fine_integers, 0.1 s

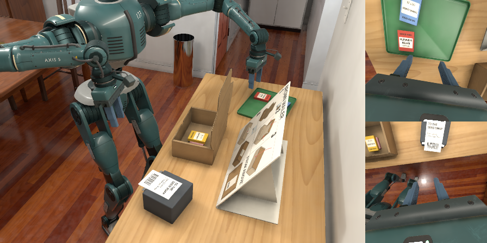R 386 -269 256, 15 8 -98, 50 -86 1, 39. L 439 437 117, 6 0 -100, 14 -99 1, 67. Base. Camera 1077 -733 831, -55 60 -59, 73 68 1
38625,-26931,25633,-29851,-8065,-2647,3896,43865,43685,11689,31250,2271,1007,6657,0,0,0

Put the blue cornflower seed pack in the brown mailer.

38649,-26943,25606,-29849,-8066,-2639,3896,48671,48105,10887,31327,1723,1296,6657,2,-2,-1
